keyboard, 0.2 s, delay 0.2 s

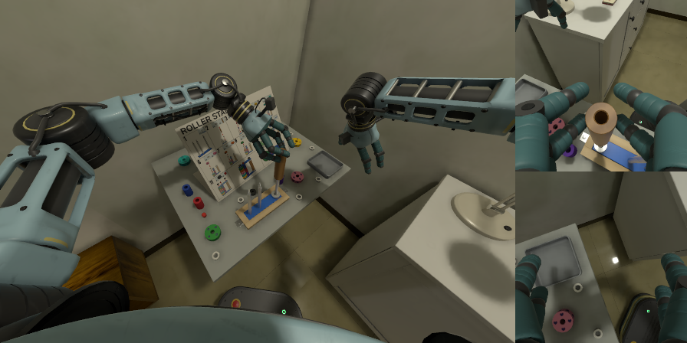R 318 380 386, 43 89 14, 32 0 -95, 112, tips 19 -66 131, 19 66 131, -19 66 131, -19 -66 131. L 72 336 345, 74 56 -37, -45 0 -89, 23, tips 19 20 131, 19 -19 131, -19 -20 131, -19 21 131. Base. Head 7 51. Camera 592, 0 78 63, 100 0 0

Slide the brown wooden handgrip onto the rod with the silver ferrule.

L> f38
